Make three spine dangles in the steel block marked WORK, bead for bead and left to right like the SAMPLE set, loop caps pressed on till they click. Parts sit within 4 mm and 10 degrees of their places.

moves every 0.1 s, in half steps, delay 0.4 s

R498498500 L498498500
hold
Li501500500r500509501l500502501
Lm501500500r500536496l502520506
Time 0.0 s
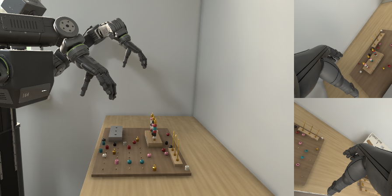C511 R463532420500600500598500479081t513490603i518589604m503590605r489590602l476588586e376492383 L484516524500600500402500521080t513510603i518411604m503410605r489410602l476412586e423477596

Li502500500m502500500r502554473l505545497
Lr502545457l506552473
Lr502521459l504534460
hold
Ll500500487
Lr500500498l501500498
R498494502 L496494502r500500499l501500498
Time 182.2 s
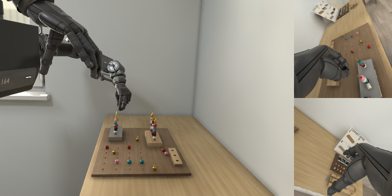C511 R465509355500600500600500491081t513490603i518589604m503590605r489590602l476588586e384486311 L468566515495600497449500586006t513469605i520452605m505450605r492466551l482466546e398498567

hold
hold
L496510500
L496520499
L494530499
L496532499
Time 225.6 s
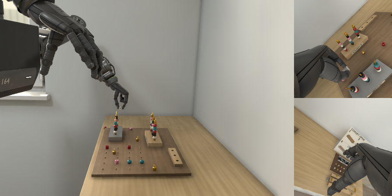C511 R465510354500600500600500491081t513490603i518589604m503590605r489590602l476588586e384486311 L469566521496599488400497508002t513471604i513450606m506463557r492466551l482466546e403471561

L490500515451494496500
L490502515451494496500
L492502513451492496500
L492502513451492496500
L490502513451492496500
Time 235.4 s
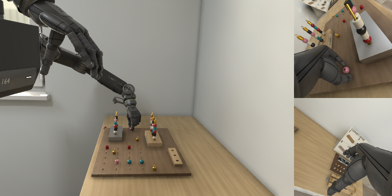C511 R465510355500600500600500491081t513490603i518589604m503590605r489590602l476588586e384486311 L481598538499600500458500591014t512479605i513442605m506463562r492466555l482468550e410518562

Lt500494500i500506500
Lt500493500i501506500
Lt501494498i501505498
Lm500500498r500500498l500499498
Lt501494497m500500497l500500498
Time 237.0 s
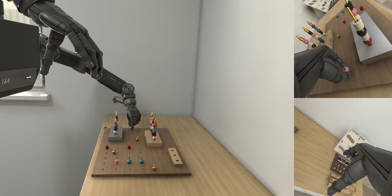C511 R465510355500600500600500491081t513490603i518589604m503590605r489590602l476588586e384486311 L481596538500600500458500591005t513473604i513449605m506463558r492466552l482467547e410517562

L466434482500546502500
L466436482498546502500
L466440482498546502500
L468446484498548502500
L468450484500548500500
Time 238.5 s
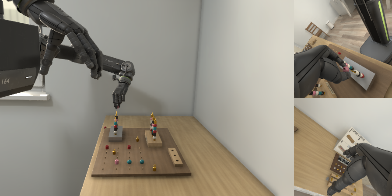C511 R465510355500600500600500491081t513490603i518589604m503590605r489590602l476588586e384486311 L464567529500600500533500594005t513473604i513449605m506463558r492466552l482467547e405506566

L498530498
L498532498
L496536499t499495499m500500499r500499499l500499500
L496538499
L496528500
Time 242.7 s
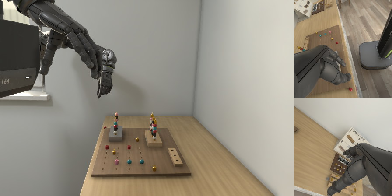C511 R465510355500600500600500491081t513490603i518589604m503590605r489590602l476588586e384486311 L439554534462592512464473589011t512478605i513444605m505463562r492466555l482467550e382484567

L496498500
hold
hold
L500508502500502496500t501502500i500497500
L503518508497506492500
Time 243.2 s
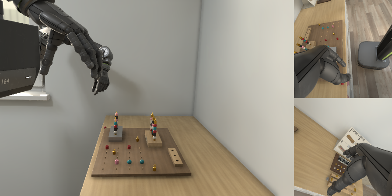C511 R465510355500600500600500491081t513490603i518589604m503590605r489590602l476588586e384486311 L434551535455588511453466582011t512478605i513444605m505463562r492466555l482467550e377480566

L508536513494512485500
L513550521491520479500t500501500
L517566524489524473500
L520574530486528469500
L520578530486528467500
L520578532486528467500
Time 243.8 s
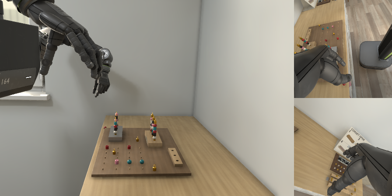C511 R465510354500600500600500491081t513490603i518589604m503590605r489590602l476588586e384486311 L435555537459591510455470584014t513479605i513441605m505463562r492466555l482467550e377481566

L520580532486528467500
L522580532486528467500
L520578528488526469500
L515574524491524473500
L508564515494516483500
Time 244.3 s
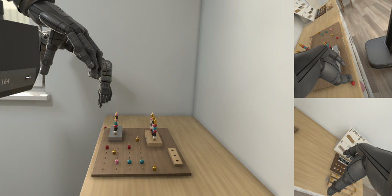C511 R465510355500600500600500491081t513490603i518589604m503590605r489590602l476588586e384486311 L440570543481598506468488594015t513480605i513441605m505463562r492466555l482467550e381486567

L503552510
L500532502
L500516500502500498500
hold
hold
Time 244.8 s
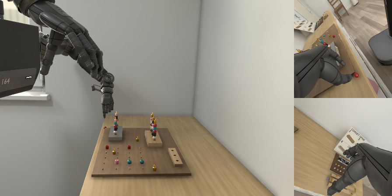C511 R465510355500600500600500491081t513490603i518589604m503590605r489590602l476588586e384486311 L445586547499600499482500598015t513480605i513441605m505463562r492466555l482467550e387494568

L498498500
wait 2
L498498500500494500500t500499500i500501500
L498498498500488500500
L498500498500476500500
L498500498500466500500
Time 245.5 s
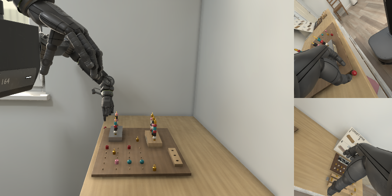C511 R465510355500600500600500491081t513490603i518589604m503590605r489590602l476588586e384486311 L445589548500600500483500599015t513480605i513441605m505463562r492466555l482467550e389496568

L498500498500458500500
L498500498500454500500e472486499
L498500498500452500500
L498500498500452498500
L498500498500450498500
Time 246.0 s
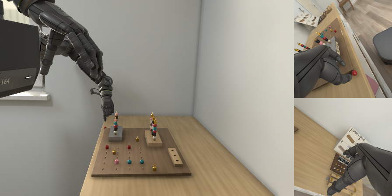C511 R465510355500600500600500491081t513490603i518589604m503590605r489590602l476588586e384486311 L445589548500600500469500595013t513479605i513442605m505463562r492466555l482467550e388495568

L498500498500450498500
L498500500500450500500
L498500498500450500500
L498500498500450500500
L498500498500452500500
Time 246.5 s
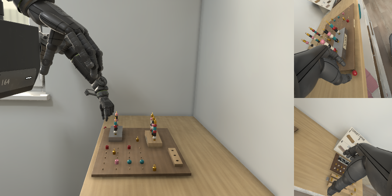C511 R465509355500600500600500491081t513490603i518589604m503590605r489590602l476588586e384486311 L445589547500600500439500579013t513479605i513442605m505463562r492466555l482467550e383492568

L498500498500452500500
L498500500500452500500
L498500498500450498500
L498500498500450498500
L498502498500452498500
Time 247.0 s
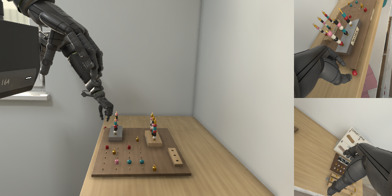C511 R465510355500600500600500491081t513490603i518589604m503590605r489590602l476588586e384486311 L445590547500600500417500556013t513479605i513442605m505463562r492466555l482467550e381488568

L498502500500456500500
L498510498500468500500
L498518498500480500500
hold
L498510498
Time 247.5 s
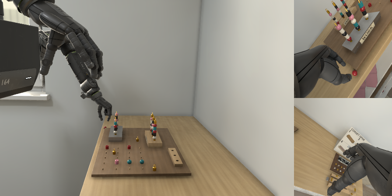C511 R465510355500600500600500491081t513490603i518589604m503590605r489590602l476588586e384486311 L445590547500600500403500524013t513479605i513442605m505463562r492466555l482467550e382486567

hold
hold
hold
L500510500500496500500
L502522500500494500500
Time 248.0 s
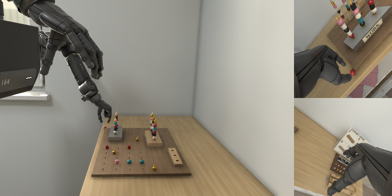C511 R465510355500600500600500491081t513490603i518589604m503590605r489590602l476588586e384486311 L445593547500600500400500509013t513479605i513442605m505463562r492466555l482467550e383488568

L502532500500494500500e525524503
L500532498e521522504
L498530498502496500500
L498526498
L498518500
L498510500500500500500
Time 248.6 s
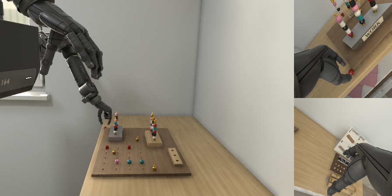C511 R465510355500600500600500491081t513490603i518589604m503590605r489590602l476588586e384486311 L446595547500600500400500507013t513479605i513442605m505463562r492466555l482467550e385490568

hold
Lt500497500i500503500
Lt500495500i500505500
Lt500495500i500505500
Lt500495500i500505500
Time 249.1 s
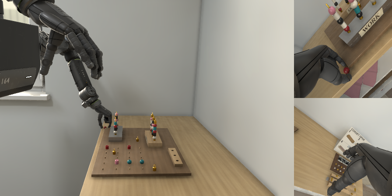C511 R465510355500600500600500491081t513490603i518589604m503590605r489590602l476588586e384486311 L446600546500600500400500505013t513479605i513442605m505463562r492466555l482467550e388494568

Lt500495500i500506500
Lt500498500i500503500
Lt500495498i501505498m500500499r500500499l500500499
Lm500500497r500500498l500500498
Lt500492498i501507498
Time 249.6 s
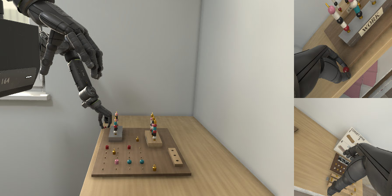C511 R465510355500600500600500491081t513490603i518589604m503590605r489590602l476588586e384486311 L446601547500600500400500505006t513474605i513447606m505463562r492466555l482467550e388494568

Lm500500497r500500498l501500498
hold
hold
Lm500500499r500499498l500499499
hold
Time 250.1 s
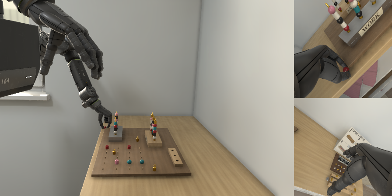C511 R465510355500600500600500491081t513490603i518589604m503590605r489590602l476588586e384486311 L446601547500600500400500505004t513473604i513448605m505463560r492466554l482467548e388494568

hold
L498488500
L500478500
L506462499
L514452500
L518448502
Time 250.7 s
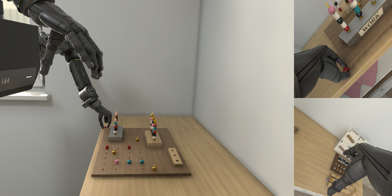C511 R465510355500600500600500491081t513490603i518589604m503590605r489590602l476588586e384486311 L446601547500600500400500505004t513472605i513448606m505463558r492465551l482466546e388494568

L520450502
L514466500
L506480499
hold
hold
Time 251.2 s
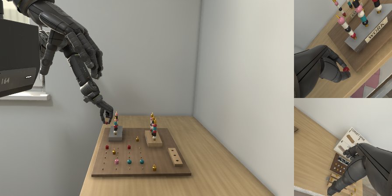C511 R465510355500600500600500491081t513490603i518589604m503590605r489590602l476588586e384486311 L448593547500600500400500505004t513472605i513448606m505463558r492465551l482466546e386489568

hold
hold
L512500497502500500500
L529500492504502500500
L557500485510502499500
L580502478514502498500
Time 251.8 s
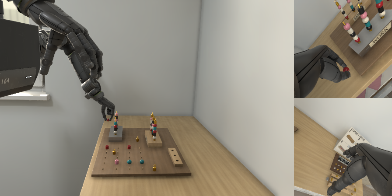C511 R465510355500600500600500491081t513490603i518589604m503590605r489590602l476588586e384486311 L449589547500600500400500505004t513472605i513448606m505463558r492465551l482466546e385486568

L602502473518502498500
L613504470518504500500t502493498m500500499
L611508468518504500500
L597516472516504500500
L568526480512502499500
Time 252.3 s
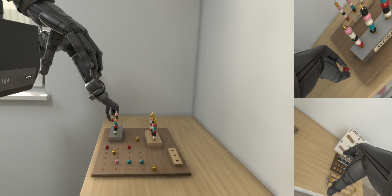C511 R465510355500600500600500491081t513490603i518589604m503590605r489590602l476588586e384486311 L457590545501600504400500506004t513472605i513448606m505463558r492465551l482466546e390489568

L539530489
L515524494
L504514498
hold
Lt500494498i501507498
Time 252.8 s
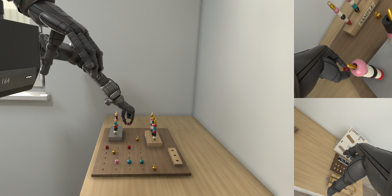C511 R465510355500600500600500491081t513490603i518589604m503590605r489590602l476588586e384486311 L478592540500599516400499508004t514472605i513448606m505463557r492465551l482466546e400507567

hold
hold
L498502500
L498506500
L498508500
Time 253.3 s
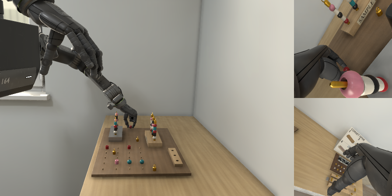C511 R465510355500600500600500491081t513490603i518589604m503590605r489590602l476588586e384486311 L480596540501599517400500508004t514472605i513448606m505463557r492465551l482466546e401512566

L498508500
L498506500
Lt500495499i501505499
Lt500498500i500502500
Lt500501500i500499500
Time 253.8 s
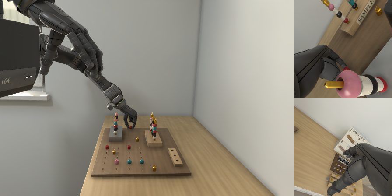C511 R465510355500600500600500491081t513490603i518589604m503590605r489590602l476588586e384486311 L480597540501599517400500509004t514472605i513449606m505463557r492465551l482466546e401512566

Lt500501500
Lt500502500i500498500
Lt500503500i499498500
Lt500505500i499494500m500500501r500500501
Lm500501503r500500502l500500501
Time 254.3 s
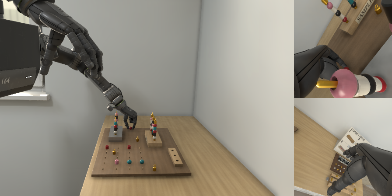C511 R465510355500600500600500491081t513490603i518589604m503590605r489590602l476588586e384486311 L480597540501599517400500509005t513473605i513448606m505463557r492465551l482466546e402513565

Li500497499l500501502
Lm500501503l500501502
Lm500500502r500500502l500501502
hold
L498496500m500499501l500500501
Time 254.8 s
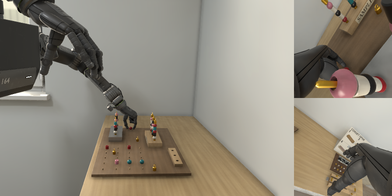C511 R465510355500600500600500491081t513490603i518589604m503590605r489590602l476588586e384486311 L480598540501599517400500509012t513478605i513443606m505463558r492465552l482466547e402513565

L498484500r500501501
L498472500500502500500
L498464500500504500500m500500501
L498466498498510500500
L498476500496522502500
L498488500493532505500
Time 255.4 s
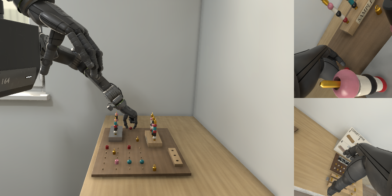C511 R465510355500600500600500491081t513490603i518589604m503590605r489590602l476588586e384486311 L480596540501599517400500509014t513479605i513442605m505463562r492466555l482467549e401512566

L498494502491542507500
L498496502491546505500
L498496502491548505500r500500501
L500496502491548505500
L500496500491548505500
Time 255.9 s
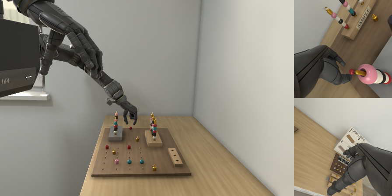C511 R465510354500600500600500491081t513490603i518589604m503590605r489590602l476588586e384486311 L480592540501599515402498521014t513479605i513442605m505464562r492466555l482467550e400508567

L500496500491548505500
L500496498489548505500
L500496500489550505500
L500496498489550505500
L500496498488550503500
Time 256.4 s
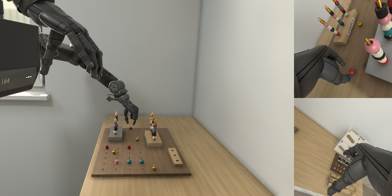C511 R465510355500600500600500491081t513490603i518589604m503590605r489590602l476588586e384486311 L480591540500600508415496552014t513479605i513442605m505464562r492466556l482467550e400507567

L498498498490548503500
L498498500491544505500
L498498500495536505500
L498498500497526504500
L498498500498514502500
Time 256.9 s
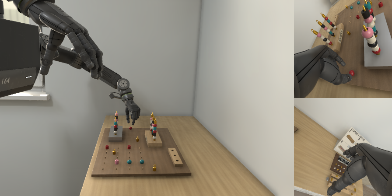C511 R465510355500600500600500491081t513490603i518589604m503590605r489590602l476588586e384486311 L481591540498600501438498578014t513479605i513442605m505464562r492466556l482467550e403511565

hold
hold
hold
L498508500500496500500
L498516502500490500500
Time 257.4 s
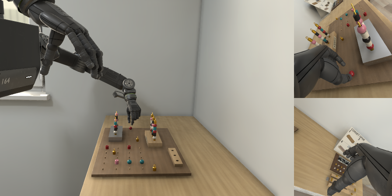C511 R465510355500600500600500491081t513490603i518589604m503590605r489590602l476588586e384486311 L481591540495600498455500590014t513479605i513442605m505464562r492466556l482467550e407517563

L498524502500486500500
L498526502500486500500
L498528500500490500500
L498528500
L498520498
hold
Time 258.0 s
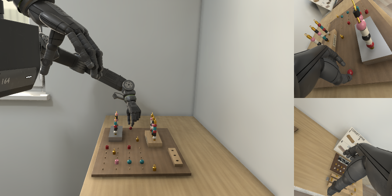C511 R465510355500600500600500491081t513490603i518589604m503590605r489590602l476588586e384486311 L481593540495600497451500587014t513479605i513442605m505464562r492466556l482467550e407518563

hold
Lt500496499i500502500
Lt500494499i500504500
hold
Li500504500
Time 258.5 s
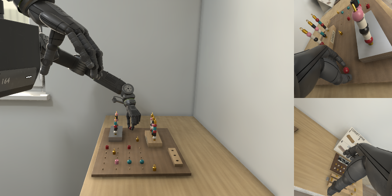C511 R465510355500600500600500491081t513490603i518589604m503590605r489590602l476588586e384486311 L481598540495600497448500586014t513479605i513442605m505464562r492466556l482467550e408520562

Lt499497500i500504500
Li500504500
Lt499497500i500505500
Lt500499499i500503499r500500499
Lt501497499i501504499m500500498r500500498l500499499
Lt501494499i501505499m500500497r500500497l501499498
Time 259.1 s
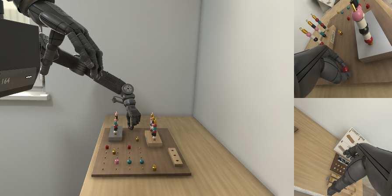C511 R465510355500600500600500491081t513490603i518589604m503590605r489590602l476588586e384486311 L481598540495600497448500586005t513473604i513447605m505464562r492466556l482467550e407520562

hold
Lm500500497r500500498l500500498
Lt500495499
hold
Lm500500499r499499499
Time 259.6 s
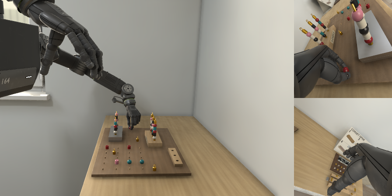C511 R465510355500600500600500491081t513490603i518589604m503590605r489590602l476588586e384486311 L481598540495600497448500586005t513473604i513449605m505463562r492466555l482467549e407520562

L498490500
L498476500
L496458497501502494500
L492448487506506483500
L485444474509508473500
L477448464514512464500
